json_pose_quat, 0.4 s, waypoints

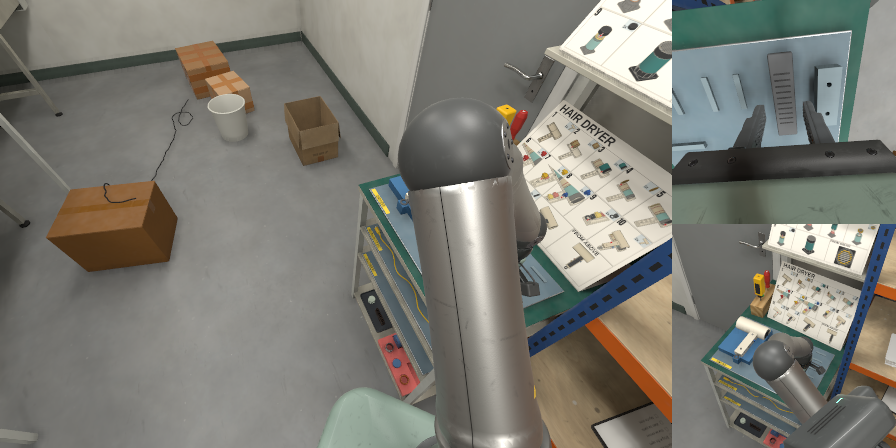R 451 1 876, 0 0 -100, -67 74 0, 44. Camera 3 179 1546, 58 24 -78, 38 -92 0
{"arm": {"position": [0.451, 0.001, 0.876], "rotation": [0.001, 0.360, -0.933, -0.001], "gripper": 0.044}}

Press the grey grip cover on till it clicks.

{"arm": {"position": [0.450, 0.002, 0.846], "rotation": [0.000, 0.363, -0.932, 0.003]}}
